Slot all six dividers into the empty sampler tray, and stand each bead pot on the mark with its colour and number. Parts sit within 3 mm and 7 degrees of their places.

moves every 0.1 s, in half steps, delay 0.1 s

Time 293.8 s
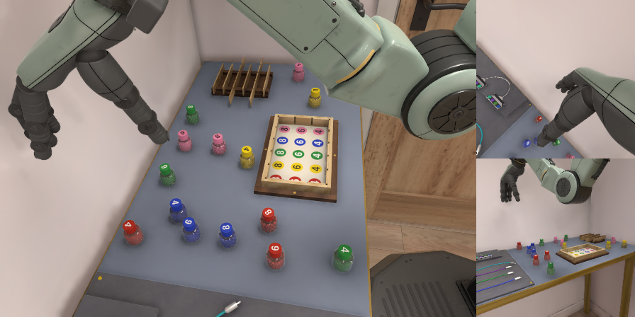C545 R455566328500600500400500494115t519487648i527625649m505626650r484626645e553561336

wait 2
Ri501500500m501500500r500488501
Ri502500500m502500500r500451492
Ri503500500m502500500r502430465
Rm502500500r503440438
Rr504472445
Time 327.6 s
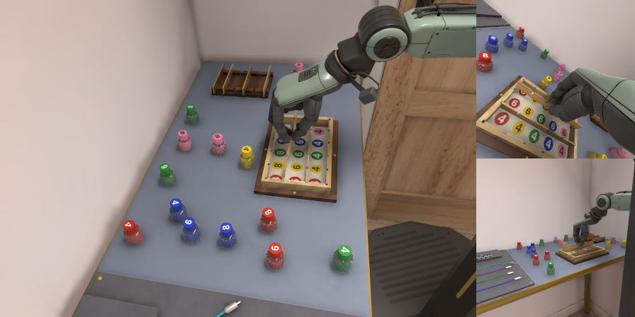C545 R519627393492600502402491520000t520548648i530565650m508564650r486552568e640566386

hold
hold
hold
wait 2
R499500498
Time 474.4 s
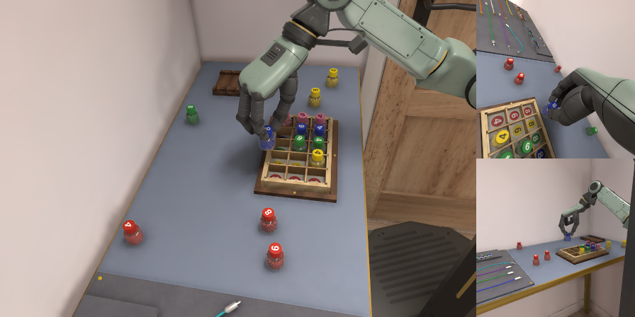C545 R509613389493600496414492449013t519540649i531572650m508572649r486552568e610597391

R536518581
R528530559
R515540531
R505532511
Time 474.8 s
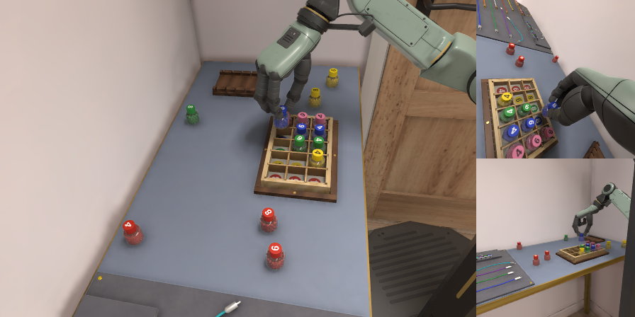C545 R516618404493600496414492449013t519540649i531572650m508572649r486552568e614598391

R501516502
hold
hold
hold
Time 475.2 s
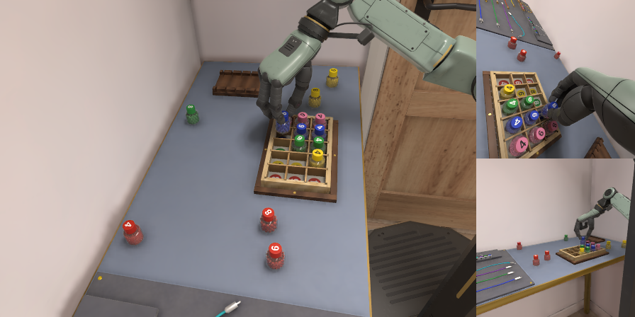C545 R516621405494600497414493449013t519540649i531572650m508572649r486552568e615598391

hold
hold
Ri499492497m500497499
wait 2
R501502502496502499500
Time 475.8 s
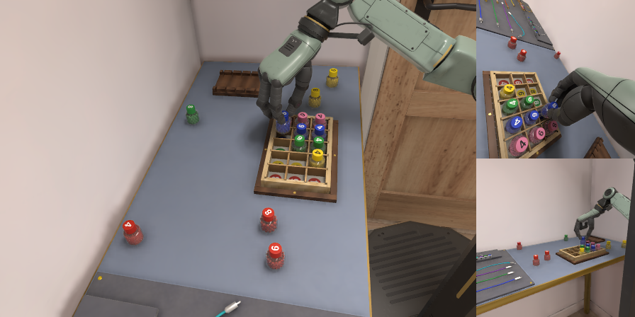C545 R516621405494600497414493449013t519540649i531572650m508572649r486552568e615598391

R499508502491502498500
R499512502494500500500
R500516500
R500520500
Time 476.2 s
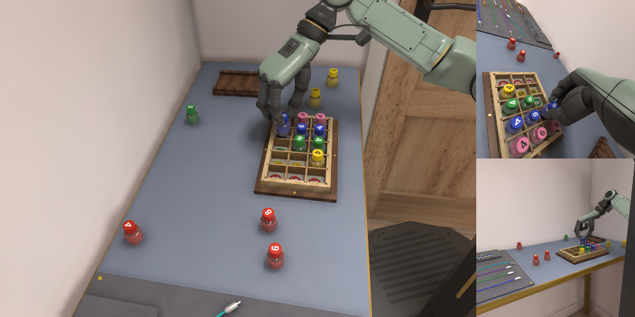C545 R516624405494600492414491450013t519540649i531572650m508572649r486552568e615598391

R500522500
R500520500
R500516500
R500510500
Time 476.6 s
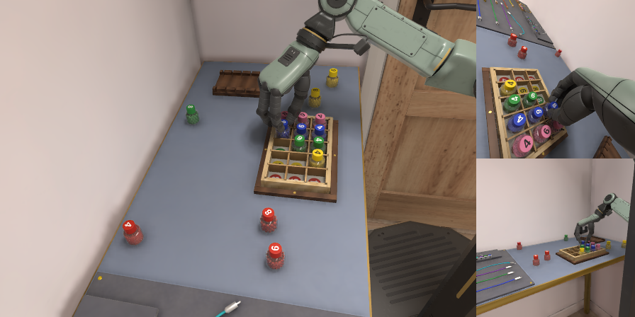C545 R516628405494600492414491450013t519540649i531572650m508572649r486552568e616598390

R500506500
hold
hold
hold
Rt501505499i499496499m500498500
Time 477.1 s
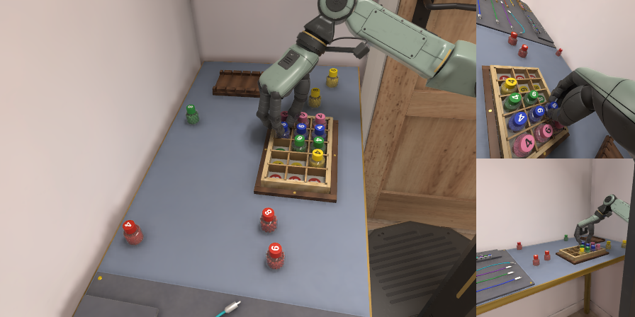C545 R516629405494600493414491450013t519540649i531572650m508572649r486552568e616598390

Rt499500500i500499500m500499500
Rt500499500i500501500m500501500
hold
Rt500499500i500501500m500502500
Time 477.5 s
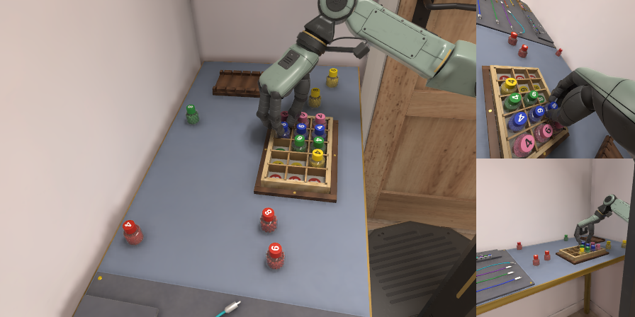C545 R516629405494600493414491450016t519538649i531573650m508573650r486552568e616598390

Ri500501500
Rt500495500i500506500m500506500r500500501
Rr500498505
Rt501497500m500503500r500499506
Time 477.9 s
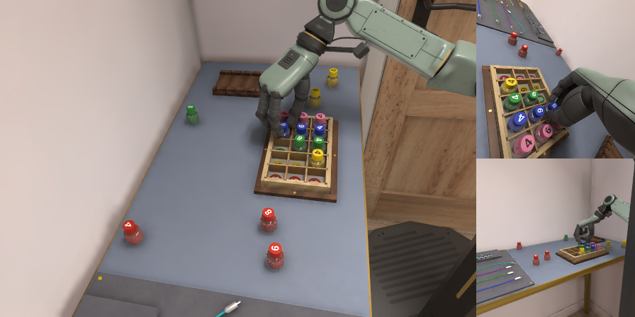C545 R516629405494600493414491450024t519534649i531578650m508578650r486551569e616598390

Ri500501500r500499506
R499486498r500499506
R496464495r500498505
R478458482500498500500r500499504
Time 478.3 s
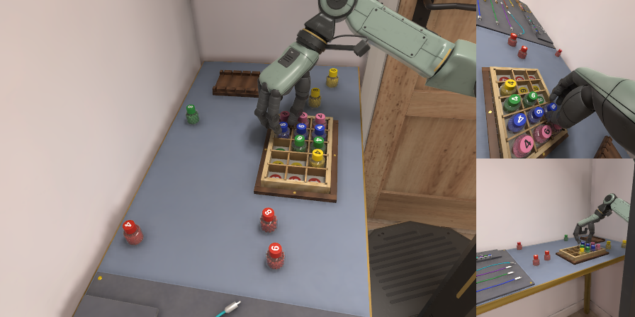C545 R516625404494600493414491450026t519534649i531579650m508578650r486549577e615598391

R451468460502496501500
R431482443503494503500
R422492433503492503500
R419498432506490505500
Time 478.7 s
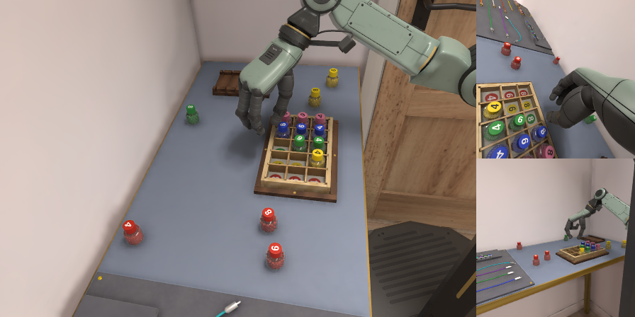C545 R502620393493600495416492446026t519534649i531579650m508578650r486549579e605596393

R417500431506488507500
R417500431506488507500
R417500431506488507500
R417500431506488507500
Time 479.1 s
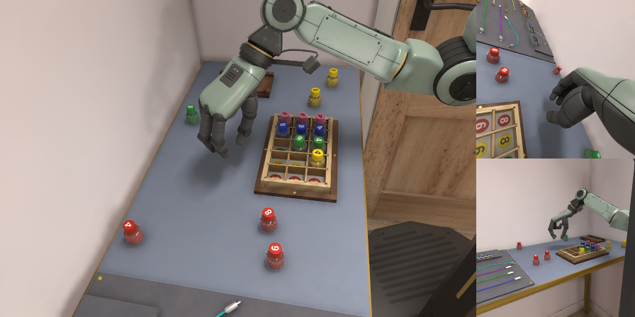C545 R483620378490600499422492438026t519534649i531579650m508578650r486549579e590593391

R419500430506488507500
R419500430506488507500
R417500431504488507500
R417500431504488507500
